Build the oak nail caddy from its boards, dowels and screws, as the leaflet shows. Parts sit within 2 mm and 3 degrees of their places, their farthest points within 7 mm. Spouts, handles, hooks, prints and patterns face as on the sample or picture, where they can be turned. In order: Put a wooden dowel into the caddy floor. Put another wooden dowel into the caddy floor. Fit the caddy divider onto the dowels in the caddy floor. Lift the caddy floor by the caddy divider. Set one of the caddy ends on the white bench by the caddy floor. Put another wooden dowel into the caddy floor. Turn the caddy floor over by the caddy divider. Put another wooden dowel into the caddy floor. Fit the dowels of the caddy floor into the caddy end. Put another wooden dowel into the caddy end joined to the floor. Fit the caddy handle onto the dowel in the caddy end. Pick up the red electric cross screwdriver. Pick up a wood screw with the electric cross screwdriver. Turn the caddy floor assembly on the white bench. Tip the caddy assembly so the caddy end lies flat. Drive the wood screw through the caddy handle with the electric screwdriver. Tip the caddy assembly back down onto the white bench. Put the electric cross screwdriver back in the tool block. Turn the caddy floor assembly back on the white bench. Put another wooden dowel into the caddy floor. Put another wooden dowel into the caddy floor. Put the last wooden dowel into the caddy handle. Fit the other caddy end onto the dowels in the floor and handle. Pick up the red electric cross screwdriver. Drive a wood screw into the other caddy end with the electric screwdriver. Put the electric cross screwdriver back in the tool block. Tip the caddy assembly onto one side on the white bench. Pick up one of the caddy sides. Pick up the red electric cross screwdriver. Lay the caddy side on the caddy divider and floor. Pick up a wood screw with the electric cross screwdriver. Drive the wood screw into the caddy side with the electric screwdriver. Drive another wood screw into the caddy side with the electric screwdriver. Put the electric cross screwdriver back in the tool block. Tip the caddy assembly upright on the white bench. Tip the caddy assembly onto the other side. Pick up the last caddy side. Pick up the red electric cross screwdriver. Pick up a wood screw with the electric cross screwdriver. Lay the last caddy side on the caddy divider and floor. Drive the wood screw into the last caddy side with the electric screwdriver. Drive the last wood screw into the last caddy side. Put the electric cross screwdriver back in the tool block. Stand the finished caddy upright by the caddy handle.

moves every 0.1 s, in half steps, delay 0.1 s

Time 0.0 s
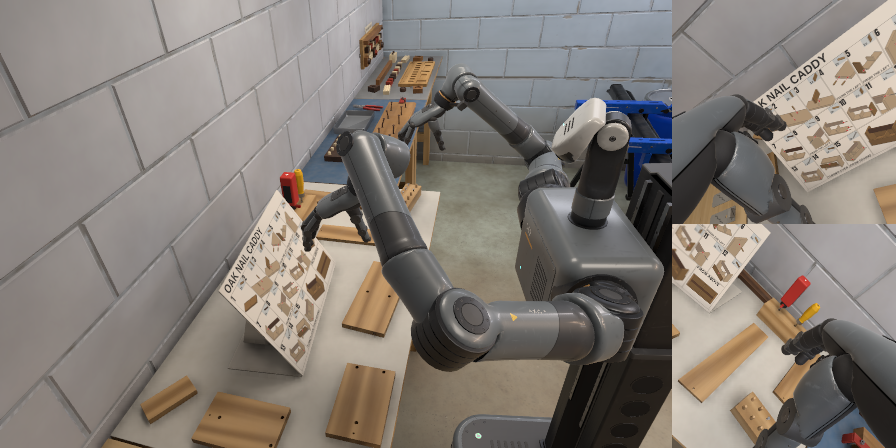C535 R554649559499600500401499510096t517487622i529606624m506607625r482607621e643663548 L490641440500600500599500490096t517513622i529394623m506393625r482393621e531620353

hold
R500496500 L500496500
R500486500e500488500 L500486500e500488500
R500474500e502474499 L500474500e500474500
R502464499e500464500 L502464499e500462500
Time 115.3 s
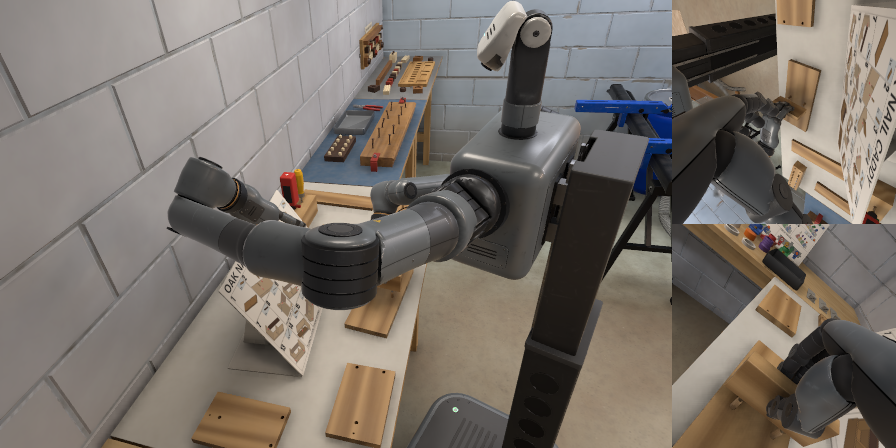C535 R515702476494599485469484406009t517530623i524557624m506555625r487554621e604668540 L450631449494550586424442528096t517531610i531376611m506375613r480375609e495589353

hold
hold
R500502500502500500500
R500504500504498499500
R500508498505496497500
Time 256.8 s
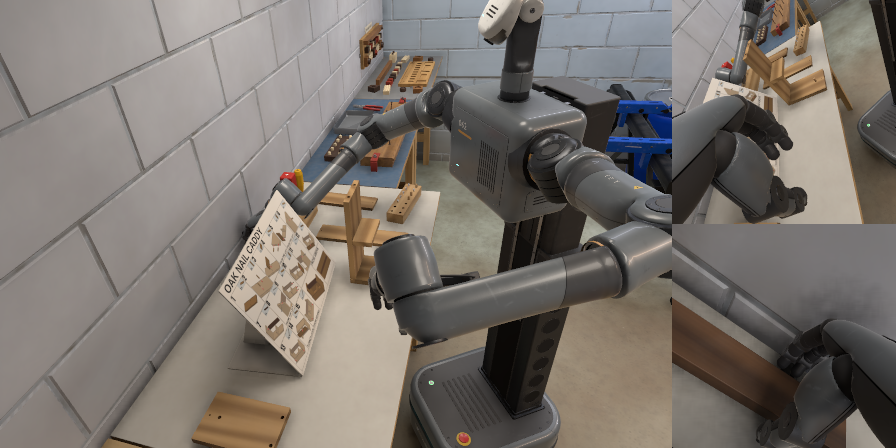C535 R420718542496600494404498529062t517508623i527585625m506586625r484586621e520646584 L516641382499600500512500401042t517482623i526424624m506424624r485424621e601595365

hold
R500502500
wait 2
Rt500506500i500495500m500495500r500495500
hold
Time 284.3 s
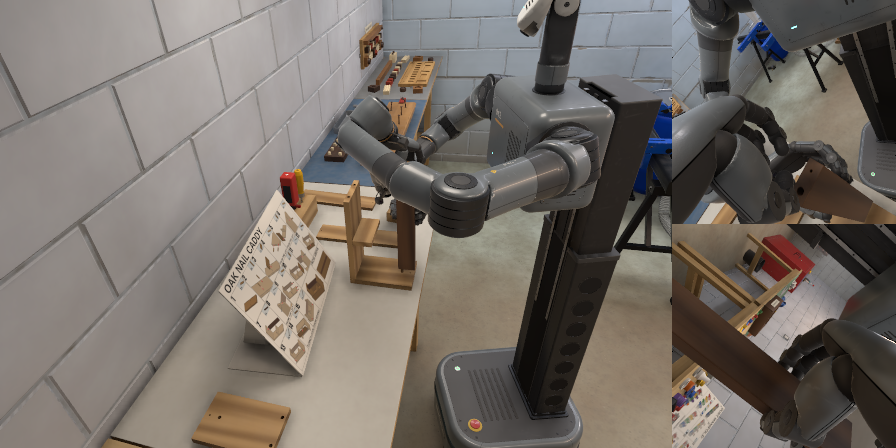C535 R534671499474505403596509475042t518517623i526576625m506575625r485573621e586655609 L534642501500600499428499430006t517470608i525438609m506456575r487460567e543605406

R499502498i499480496r499496499
R500506500i499480496r499496499
R500508500i499480495r499496499
R502508499i499480495r499497500
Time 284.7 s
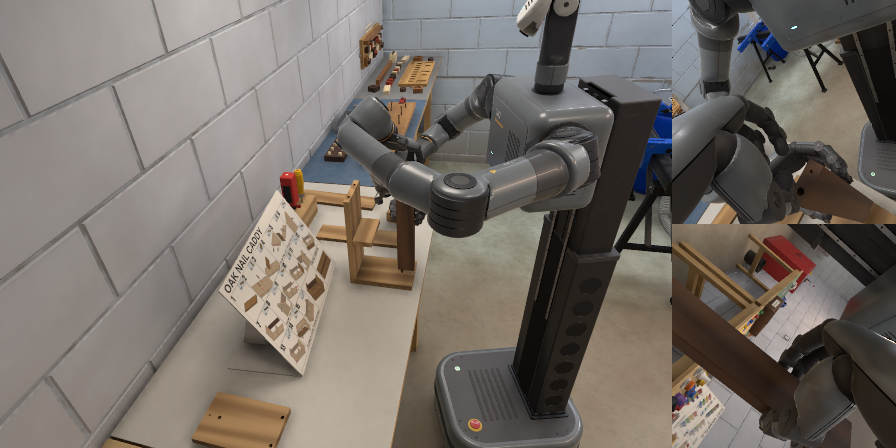C535 R534672500474505403596510475042t518517623i526576625m506575625r485573621e586655609 L534642501500600499428499430006t517470608i525438609m506456575r487460567e543605406

Ri499480495r499497500
R500504500i499480496r499497499
Ri499480496r499496499
Ri499480496r499496499
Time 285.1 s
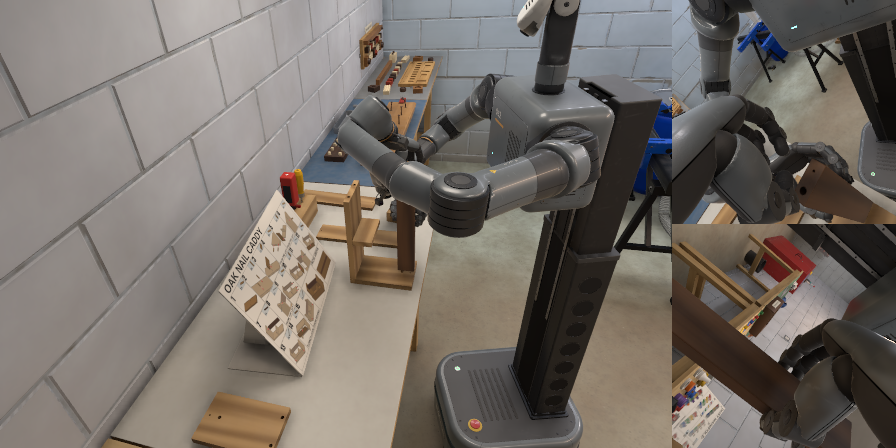C535 R534672499474505403596510475042t518517623i526576625m506575625r485573621e586655609 L534642501500600499428499430006t517470608i525438609m506456575r487460567e543605406

Ri499480495r499497500
Ri499480495r499497500
Ri499480495r499496499 L500506500
Ri499480496r499496499 L499514498
Ri499480496r499496499 L497524499502500499500
Ri499480496r499497499 L497530499
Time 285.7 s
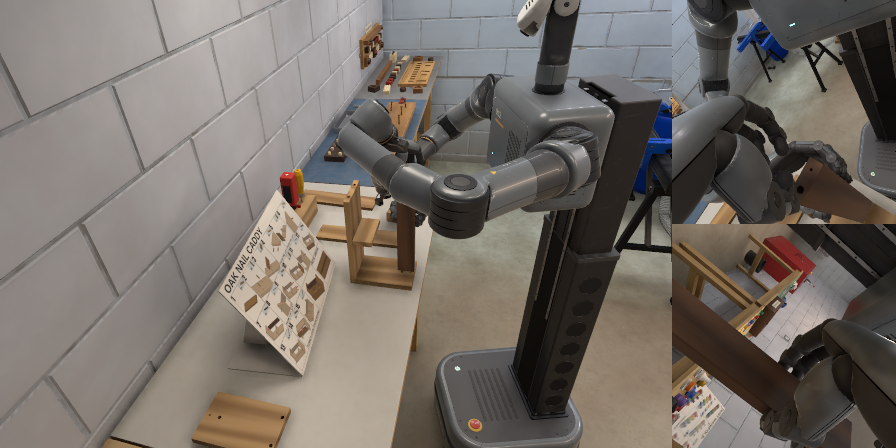C535 R534672500474505403596510475042t517517623i526576625m506575625r485573621e586655609 L534645501500600500428500430006t517470608i525438609m506456575r487460567e543606406

Ri499480495m500489496r499497499 L497532499
R498502501i499480495r499497500 L499530498
R498504501i499480496r499497500 L499526498
R498508501i499480496r499497500 L500524500
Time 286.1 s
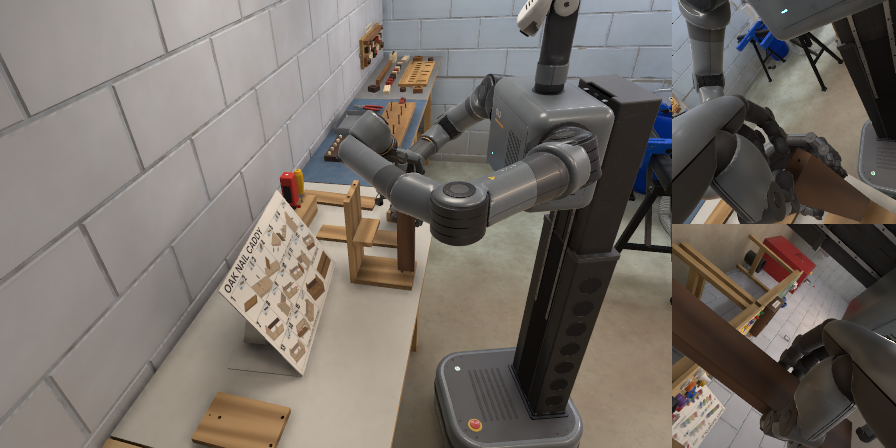C535 R534673500474505403596510475042t518517623i526576625m506575624r485573621e586655609 L534651501500600500428500430006t517469607i525438609m506456575r487460567e544609406

R497508499t503533491i499480496r499496499 L498526501
R497508499i499480495m500489497r499496499 L498528501t500502502
R497508499498500501500i499480495r499496499 L500532500
R497508499i499480495r499496499 L500534500
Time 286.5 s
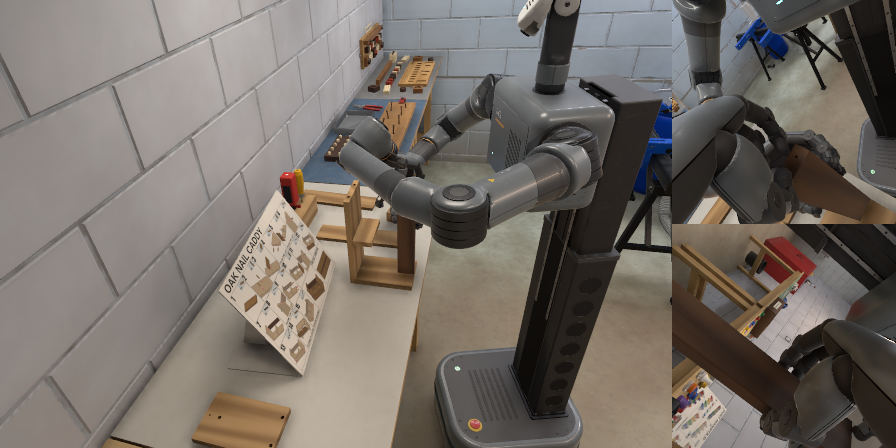C535 R534675500474505403596510475042t518517623i526576625m506575624r485573621e587656608 L534654501500600500429500430005t518468605i525438609m506456575r487460567e544610406

R497504499i499480496r499497500 L500534500t499503505
R496504499i499480496r499497500 L499536498
Ri499480496r499497500 L499536498t499504507
Ri499480496r499496499 L497536499501500497500t499505508
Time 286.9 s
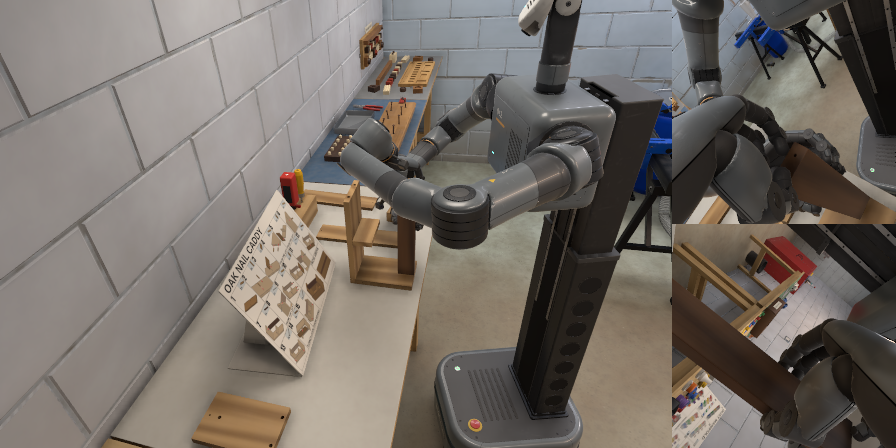C535 R534676500474504403596510475042t517517623i526576625m506575624r485573621e587656608 L533655501499600500429499430004t518468603i525438609m506456575r487460567e544610406

Ri499480496r499496499 Lt499506509
Ri499480496r499496499
Ri499480496r499496499 Lt498507510
Ri499480496r499497499
Rt503526494i500485497m500492498r499497500 Lt498508511
Rt501509499i500495499m500497499r500499500 L499534498t498509511
R494502502t500499500i500501500m500501500r500501500 L494502500500500500500t498510510i500499500
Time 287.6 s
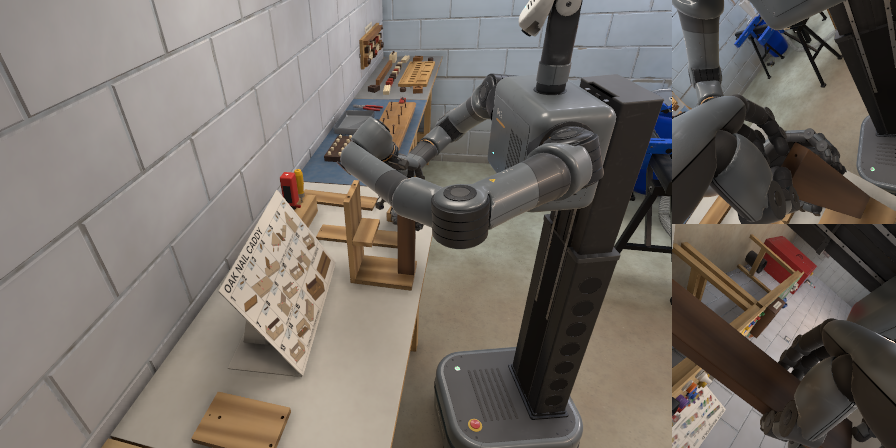C535 R535676500474504403596510475042t517517623i526576625m506575624r485573621e587656608 L534654501498600500429499430004t518468605i525438609m506456575r487460567e544610406

Rt500499500i500501500 Lt498510510
Rt500499500i500502500m500502500r500502500 Lt498511507
Rt500498500i500502500m500502500r500503500 Lt497510505
R497500499t500494500i500505500m500506500r499507500
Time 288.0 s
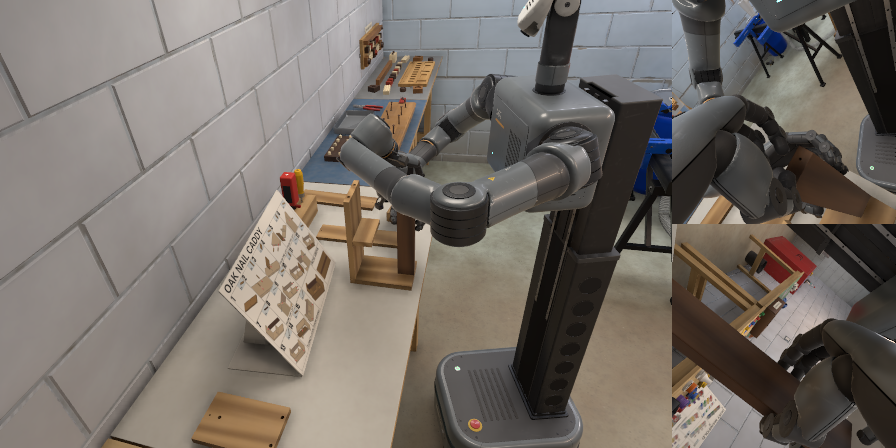C535 R534676500474504403596510475047t517514624i526578625m506577624r485575621e587656608 L533653501498600499429498430007t518470610i525437609m506456575r487460567e543609406

Rt500491500i501509500m500511500r499511500 Lt497509504
Rt500490500i501510500m500512500r499513500 Lt497509503
Rm500508500
Rt500497500 Lt496509502
